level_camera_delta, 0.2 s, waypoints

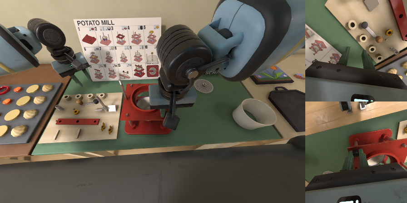R 48 306 157, 0 100 1, -100 1 -7, 18. L -326 356 352, 1 100 0, -77 1 -63, 36. Base. Head -4 56. Camera 451, 0 83 55, 100 0 0

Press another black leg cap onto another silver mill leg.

R500500500500500500513 L500500500 E500499
